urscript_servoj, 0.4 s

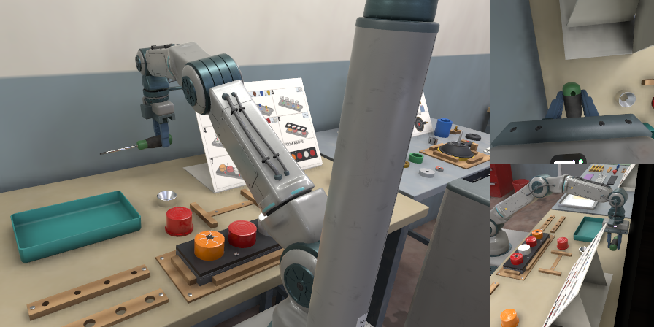R joints -7 49 -16 51 6 81 85, 721 -20 970, 1 -10 -100, -100 0 -1, 33. Torso joints 431. Base. Camera -238 388 1351, 74 -55 -40, -57 -82 6
servoj([-0.1201, 0.8476, -0.2754, 0.8874, 0.1096, 1.4124, 1.4892])
rq_move(180)
set_torso([0.431])
set_base([0.000, 0.000, 0.0000])

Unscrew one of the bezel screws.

servoj([-0.1325, 0.7057, -0.2892, 0.8738, 0.0897, 1.5713, 1.4807])
rq_move(254)
set_base([0.000, 0.000, 0.0003])
